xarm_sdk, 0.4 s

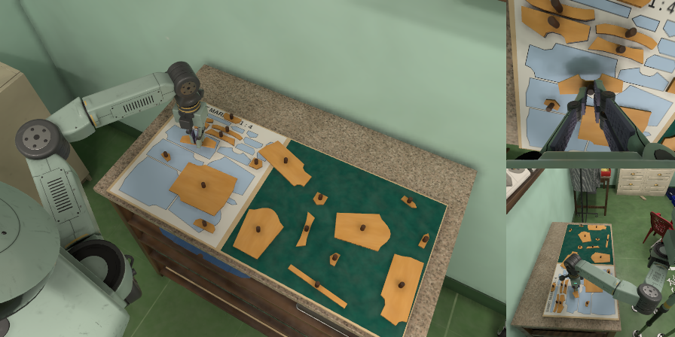R 705 182 71, 0 0 -100, 35 -94 0, 11. Base. Camera 209 -412 1042, 44 33 -84, 59 -81 -2
arm.set_servo_cartesian([704.6, 181.8, 71.1, 179.9, 0.1, 20.3])
arm.set_gripper_position(76)
base.move(0.0, 0.0, 0.0)

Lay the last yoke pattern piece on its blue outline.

arm.set_servo_cartesian([733.3, 110.4, 81.5, 179.8, 0.1, 9.2])
arm.set_gripper_position(0)
base.move(-0.2, 0.0, 0.0)
